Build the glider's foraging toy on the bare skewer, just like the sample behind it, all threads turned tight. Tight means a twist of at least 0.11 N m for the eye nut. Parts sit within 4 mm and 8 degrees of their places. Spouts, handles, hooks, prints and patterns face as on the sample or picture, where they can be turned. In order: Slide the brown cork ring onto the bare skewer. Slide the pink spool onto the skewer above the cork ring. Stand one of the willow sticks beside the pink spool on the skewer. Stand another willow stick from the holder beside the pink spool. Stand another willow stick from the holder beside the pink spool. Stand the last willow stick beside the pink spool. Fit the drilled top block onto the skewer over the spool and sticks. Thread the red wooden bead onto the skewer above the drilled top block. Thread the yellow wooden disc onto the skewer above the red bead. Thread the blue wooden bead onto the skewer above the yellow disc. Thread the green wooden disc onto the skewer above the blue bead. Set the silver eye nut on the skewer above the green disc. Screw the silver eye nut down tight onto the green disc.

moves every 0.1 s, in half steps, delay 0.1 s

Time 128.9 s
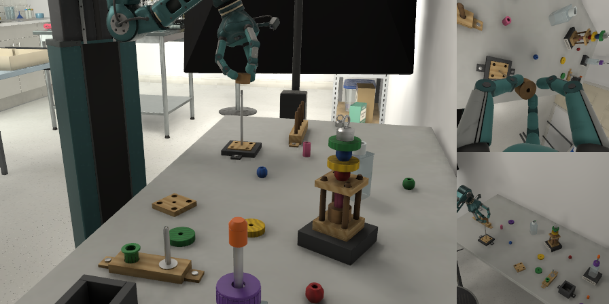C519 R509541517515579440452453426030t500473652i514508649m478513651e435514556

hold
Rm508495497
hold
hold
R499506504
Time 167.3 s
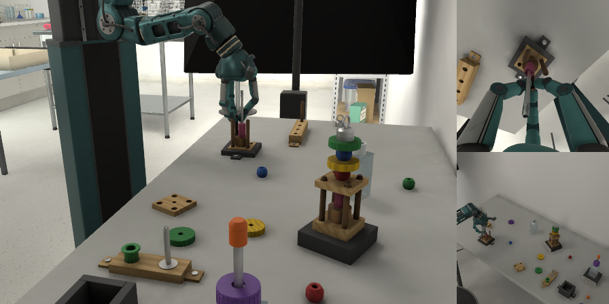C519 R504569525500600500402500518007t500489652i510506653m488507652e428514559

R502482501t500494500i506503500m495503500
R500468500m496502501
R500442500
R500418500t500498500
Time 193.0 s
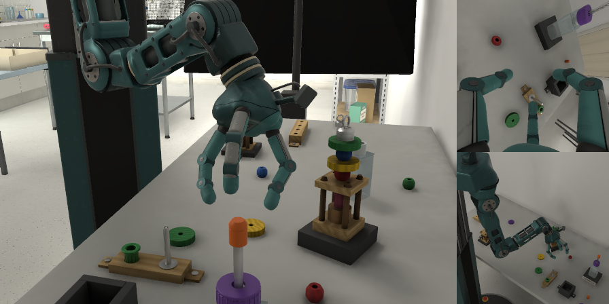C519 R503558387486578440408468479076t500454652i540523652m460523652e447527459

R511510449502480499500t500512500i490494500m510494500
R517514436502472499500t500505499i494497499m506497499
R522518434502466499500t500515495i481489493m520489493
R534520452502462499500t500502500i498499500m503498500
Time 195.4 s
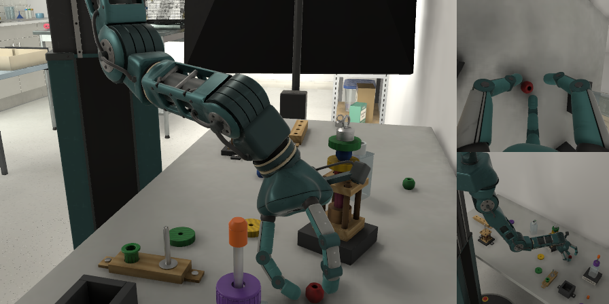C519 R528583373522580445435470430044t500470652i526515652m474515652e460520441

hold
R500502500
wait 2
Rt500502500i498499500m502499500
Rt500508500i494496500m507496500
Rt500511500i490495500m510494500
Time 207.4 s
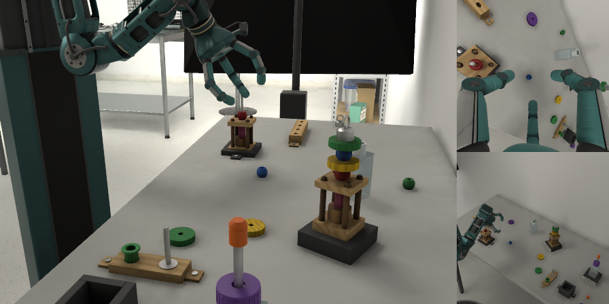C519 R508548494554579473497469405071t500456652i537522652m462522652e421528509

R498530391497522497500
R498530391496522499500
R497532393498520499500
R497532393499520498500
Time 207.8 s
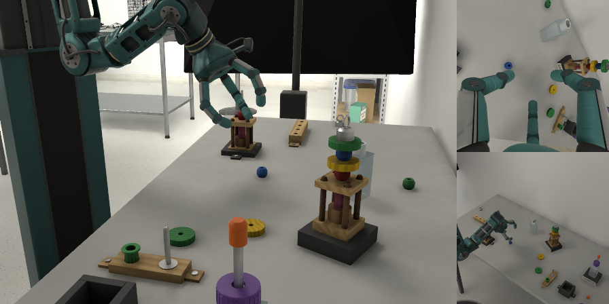C519 R507554471551578464483468407071t500456652i537522652m462522652e421528506

R497534393497522497500
R497538393497522497500
R499540395496520499500
R499542395498520499500
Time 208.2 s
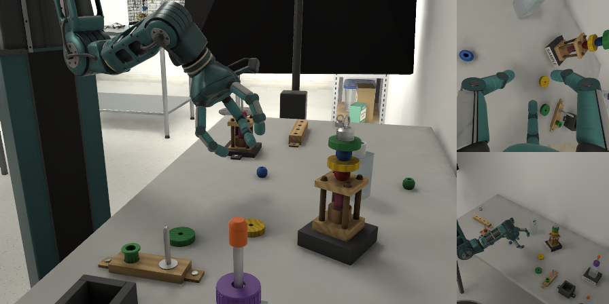C519 R507562448546577456469468411071t500456652i537522652m462522652e425527501

R498542397499520498500
R499544401499520498500
R504552418498516499500
R511558438498510499500
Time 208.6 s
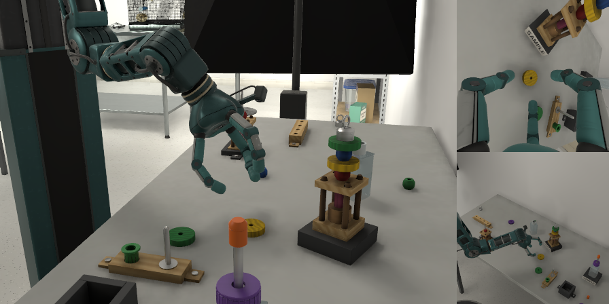C519 R506571427541576449456467416071t500456652i537522652m462522652e430524492

R517554459
R519542472
R517530480
R514522483
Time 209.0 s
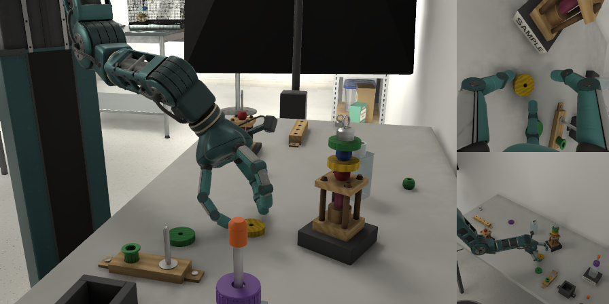C519 R509581418539575447454467418071t500456652i537522652m462522652e436521484

R507512490
hold
Rt500499501
hold
Rt500502500i498499500m502499500
R500504500t500507500i493496500m507496500
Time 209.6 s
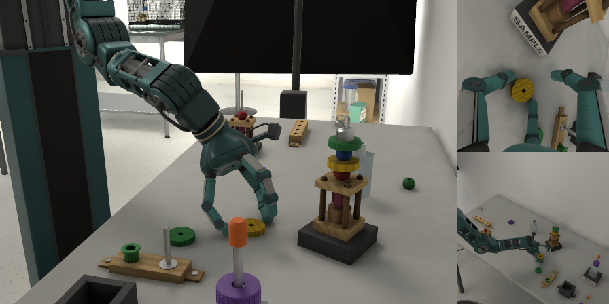C519 R511583417540575448454467418070t500457652i537522652m462522652e438519481

R500506500t500512500i490494500m510494500
Rt500501500i499499500m501499500
R500502500t500504499i494497499m505497499
Rt500506498i491495497m509495497
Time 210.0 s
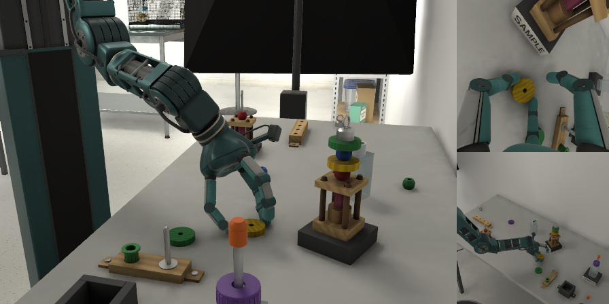C519 R511584417540575448454467418054t500465652i530518652m469518652e438519481

R500500500t500509498i488493496m512493496
R500488500m510494497
R501472502t500509498i495497499m510494497
R500450513500498500500i498499500
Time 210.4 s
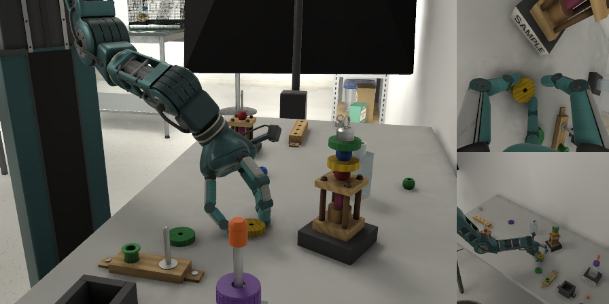C519 R511583417540575448454467418044t500466652i521512649m471517651e438519482

R499436529500496500500
R498438560500494500500
R500452590500492500500
R499460606500492500500
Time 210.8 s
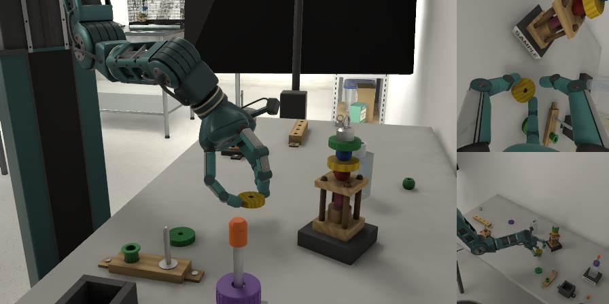C519 R511571423541575449456467417042t500467652i519511649m471517651e435522487

R498462608500492500500
R498462608500492500500
R497462606500492500500
R499460606500492500500
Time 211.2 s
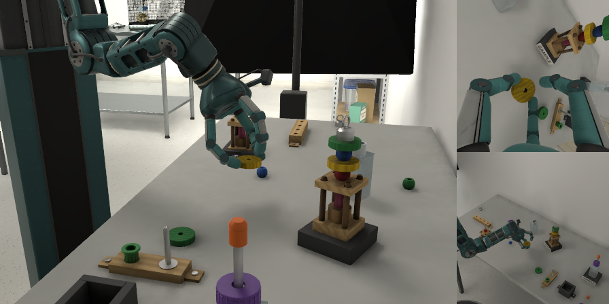C519 R510563445543575451461467414042t500467652i519511649m471517651e428526499

R499462606500492500500
R498462608500492500500
R499462606500492500500
R499460606500492500500
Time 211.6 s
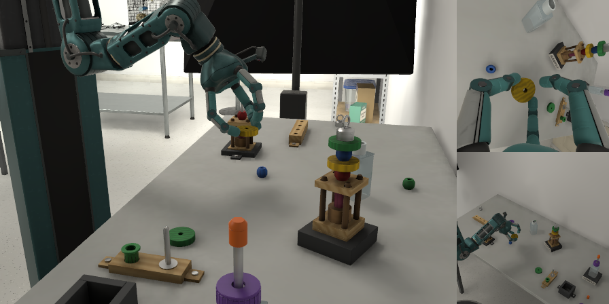C519 R510555467546575453466466412042t500467652i519511649m471517651e422528507

R497460606502492501500
R497460606502492501500
R498462608502492501500
R499462606500492500500
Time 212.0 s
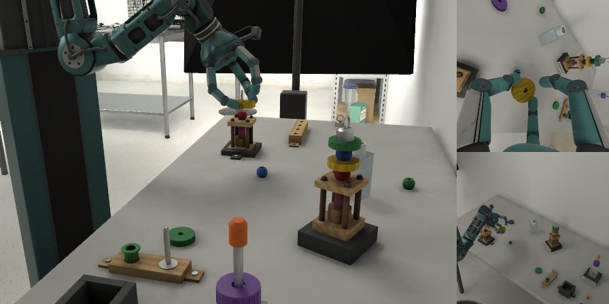C519 R510547490548575456470466411042t500467652i519511649m471517651e419528510

R499464604501492498500
R500474596501492498500
R500492582502494501500
R499510550
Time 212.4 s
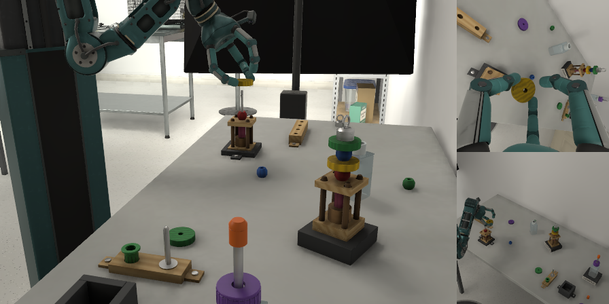C519 R510540511551575458475466409042t500467652i519511649m471517651e422528512

R500522521500498500500
R499518504
hold
hold
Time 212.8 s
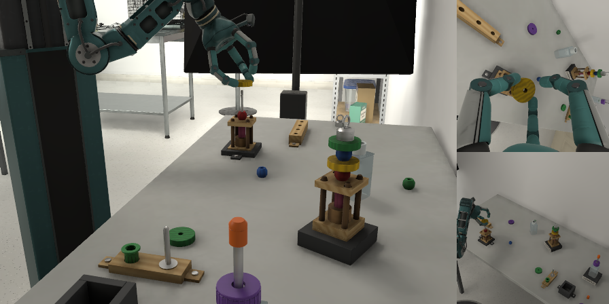C519 R510543518551575459476466409042t500467652i519511649m471517651e421528513

hold
R500508500
R498516501
R498520501
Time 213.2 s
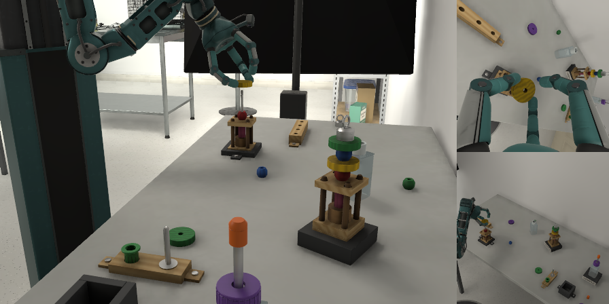C519 R510543518552575459477467409042t500467652i519511649m471517651e421528513

R498520499
R500530500
R500542500
R500548500
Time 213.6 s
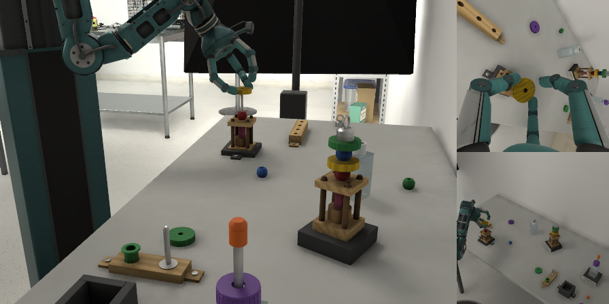C519 R509548518552575459476467409042t500467652i519511649m471517651e418528512

R500544500
R500534500
R500522500
hold
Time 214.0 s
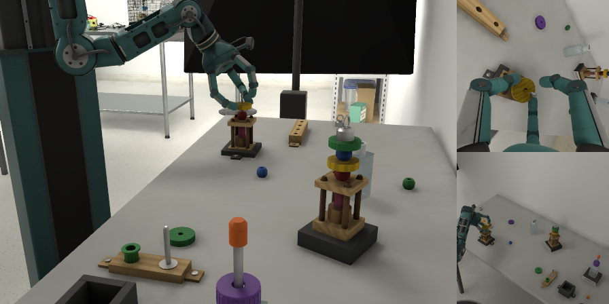C519 R509557518552575459477466409042t500467652i519511649m471517651e414528511

R500504500
hold
hold
Rt500506498m507496498
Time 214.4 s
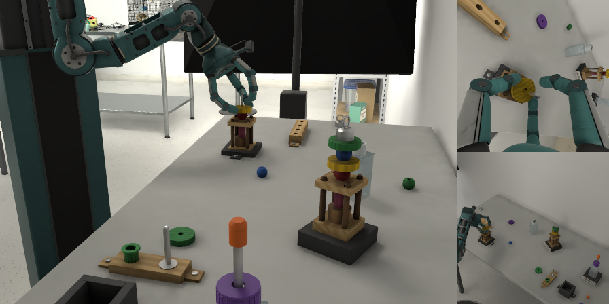C519 R509558518552575459477466409042t500467652i519511649m471517651e414528511

R500498500t500502500m502498500
Rt500499500m499500500
R500496500t500499500i501501500
Rt500498499i502501500m499501499
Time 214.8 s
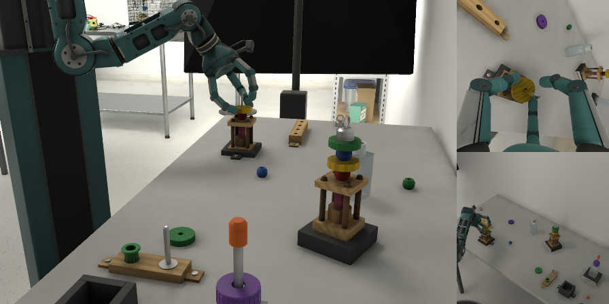C519 R509558518552575459477467409044t500466652i519511649m470518652e414528511

R500494500t500498500i503502501m498501500
R500486500t500495500i508504501m495503500
R500472500i512507502
R500448500i511506502m498501500
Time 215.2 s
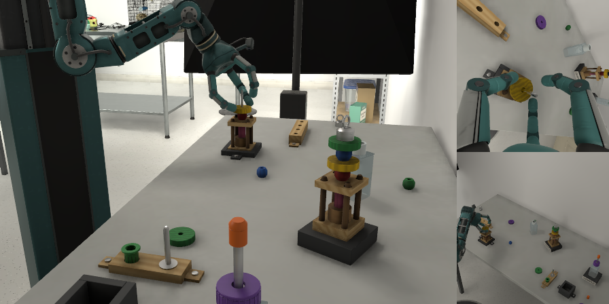C519 R509556518552575459477466409053t500462652i524514650m467519652e414528511

R501430496i508505502
R503428476502504501500m500500501
R505444451501506502500i503502501
R504484426501508502500
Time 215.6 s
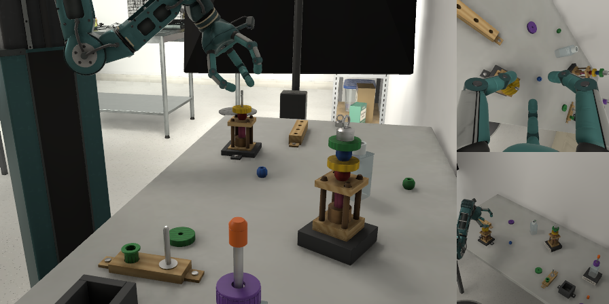C519 R510543515551576459475467409063t500460652i534519652m465520652e420528512

R507522410499508502500
R504560413499508502500
R504582426500508500500
R503592434502510501500
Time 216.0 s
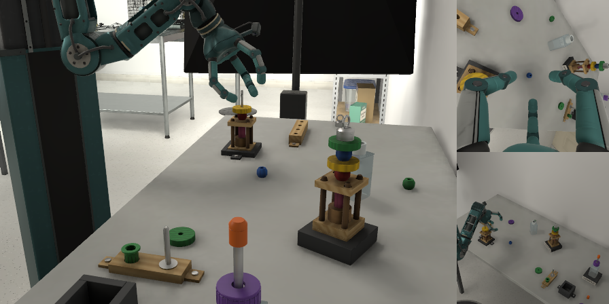C519 R510549498548577457471467410064t500460652i535520652m465520653e420528511

R505592437502508501500
R507588444500506500500
R508582452500504500500
R507560471500504500500
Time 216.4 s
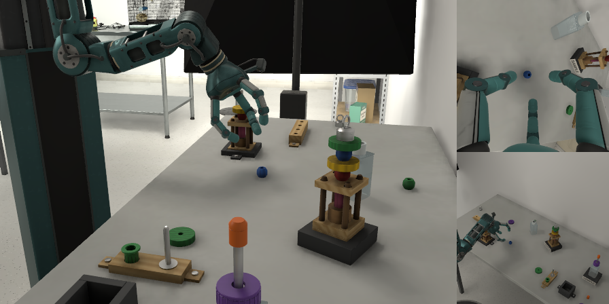C519 R512568485545577455467468411064t500460652i535520652m465520653e416528510

R507536485
R504518495
hold
hold
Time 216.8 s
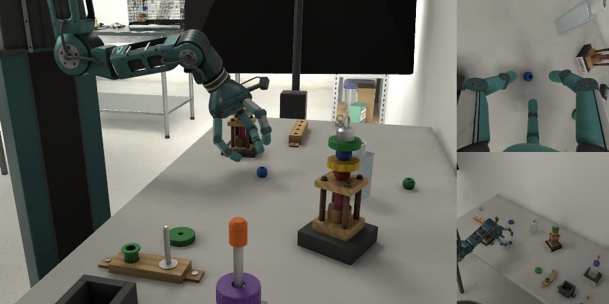C519 R513575482544577455465468412064t500460652i535520652m465520653e417528510

hold
R506508495t500505500i495497500m505497500
R512516489t500510500i491495500
R515524484i496498500
R517528484t500504500i496498500m505497500
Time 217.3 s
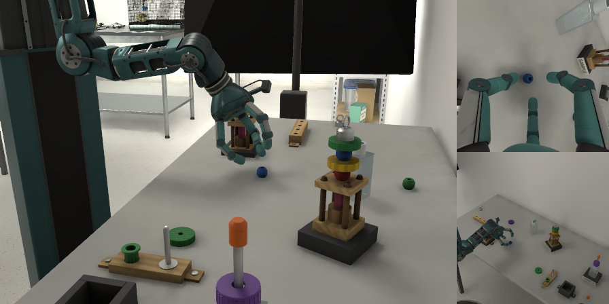C519 R514577481544577455465468412052t500467652i529517652m469518653e418528509

R515526484t500499500i499500500m501499500
R515522486t500506498i490494497m510494497
R512520489t500501500i499499500m502499500
R509516490t500505499i493496498m508495498
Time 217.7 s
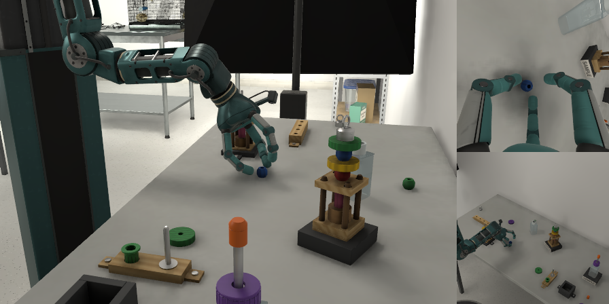C519 R517582478544577455466468412040t500471651i524514651m475514651e422528508

R506510494t500498501i503502501m498501501
R501504498t500498501i502501501
hold
hold
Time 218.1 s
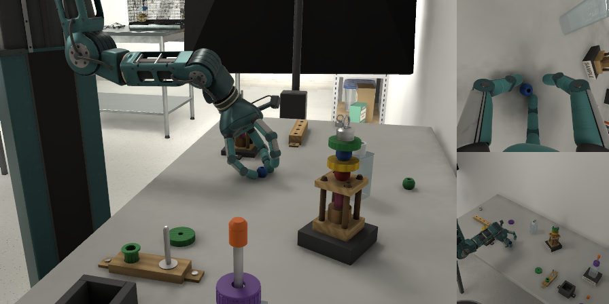C519 R518584477544577455465468412042t500471652i525514652m475514652e424528507

Rt500502500i499499500m502499500
Rt500508500i494496500m507496500
R500502500t500511500i490494500m510494500
Rt500501500i498499500m502499500
Rt500504499i494496498m506496498
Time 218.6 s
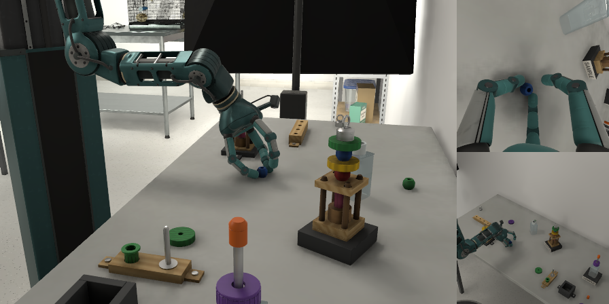C519 R518584477544577455465468412030t500477652i521512652m480512652e424528507

Rt500500501i497498500m499500500
Rt500503499i497498499m503498499
Rt500505498i495497498m506496498
Rt500508496i492495495m511494495
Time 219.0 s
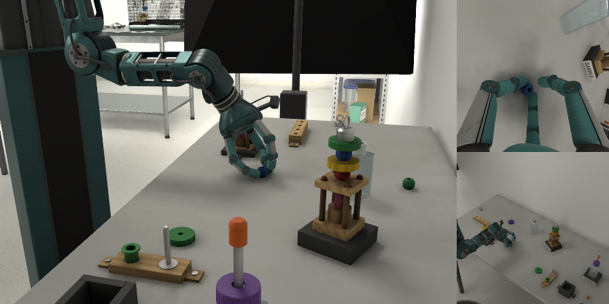C519 R518584477544577455465468412025t500478653i516509652m482511652e424528507

Ri493496496
Rt500508497m510494495
hold
Ri499499500
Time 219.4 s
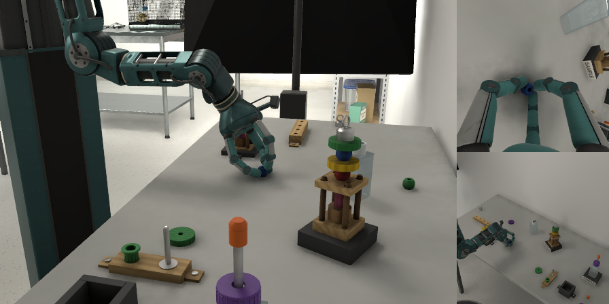C519 R518584477544577455465468412016t500480652i509505647m484509651e424528507

hold
R499498502
R499488502
R499474502
R499450504500496500500
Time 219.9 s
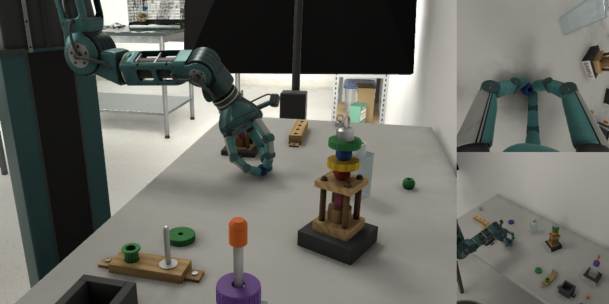C519 R518583477544577455466468412016t500480652i508505647m484509651e424528507

R496430511500492500500
R493418531500490500500
R488414553500488500500
R483416568500488500500
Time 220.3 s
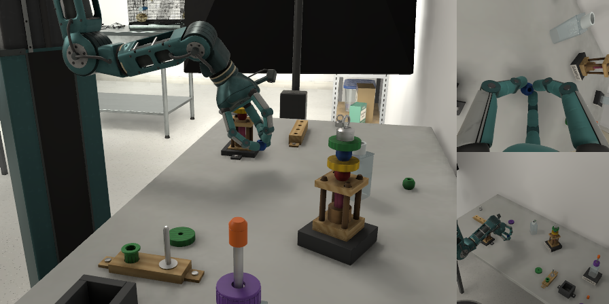C519 R517568482547577457470468410016t500480652i508504647m484509651e422528508

R482422574499486502500
R482428580499486502500
R481432584500486500500
R479438588500486500500
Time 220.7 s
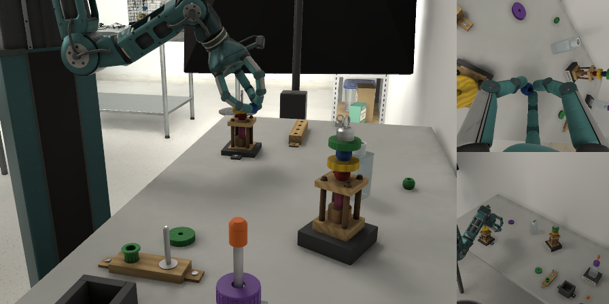C519 R513552497551577462479468408016t500480652i508504647m484509651e421528510

R479442588500488500500
R481456582500488500500
R485476569500490500500
R492500541
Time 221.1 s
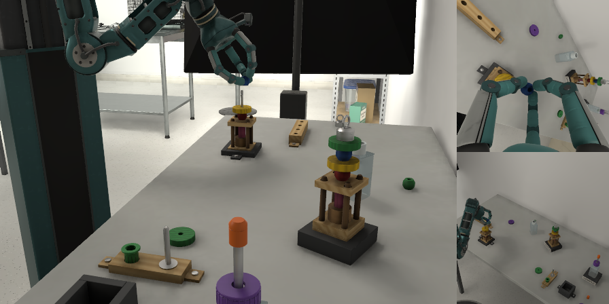C519 R509542515554577466488467406016t500480652i508504647m484509651e421528512

R497516516502498501500
R498518501502498501500
hold
hold
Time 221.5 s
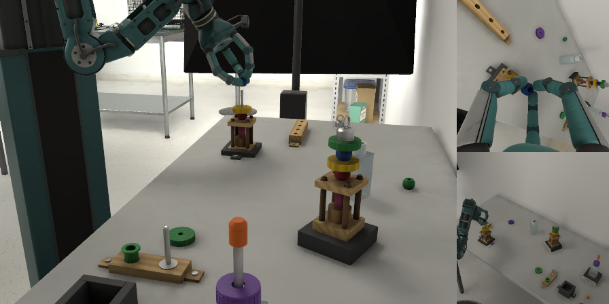C519 R509544519555577468490468406016t500480652i508504647m484509651e420528512

hold
R500506500
R500514500
R500518500
R500518500
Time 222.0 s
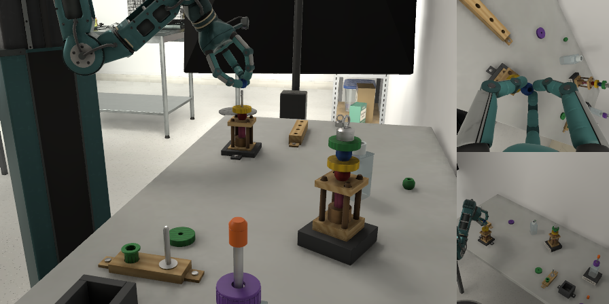C519 R509545519555577468490468406016t500480652i508504647m484509651e419528512

R500524500
R500532500
R500536500
R500536500
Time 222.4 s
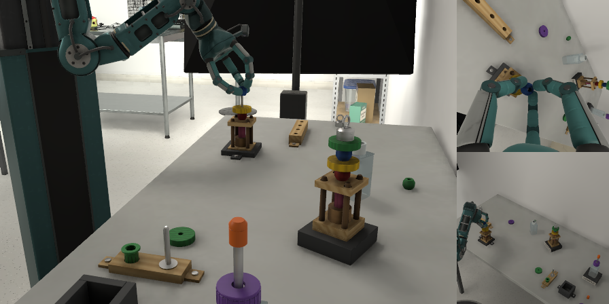C519 R509550519555577468490468406016t500480652i508504647m484509651e417528511

R500528500
R500520500
hold
hold
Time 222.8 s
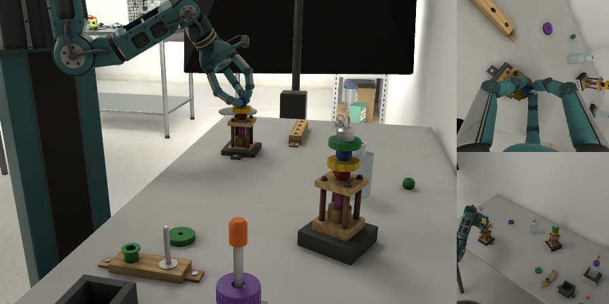C519 R509556519555577468490468406016t500480652i508504647m484509651e414528511

hold
Rt500504499m505497498
R500498500t500501500m501500500
Rt500499500i501501500m499500500
R500498500t500499499i502501500m499501499
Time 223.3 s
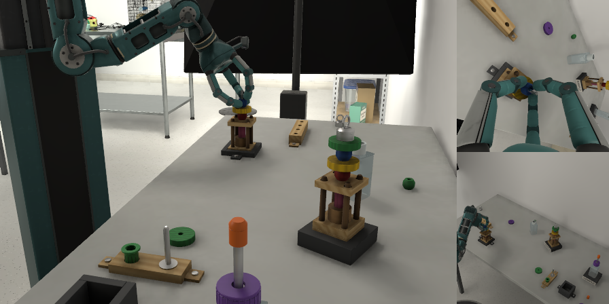C519 R509556519555577468490468406017t500479652i508504647m483510652e414528511

R500496500t500498499i503502500m498501499
R500494500t500497500m498501500
R500484500t500491501i512507503m492505501
R500472500t500486501i519511504m488507501
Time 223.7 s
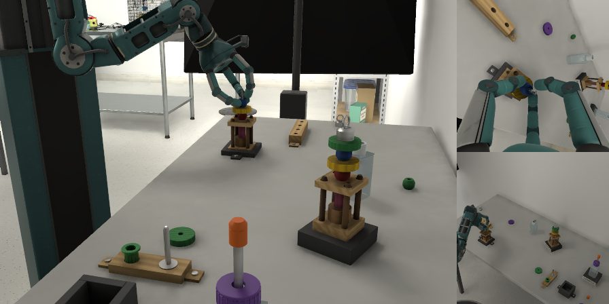C519 R509555519555577468490468406023t500476652i511506647m481511651e414528511

R500448500500502500500t500483500i523513504m484509501
R500432494500506500500t500487500i518511503m487508501
R492448466500512500500m492505500
R483482432500520500500
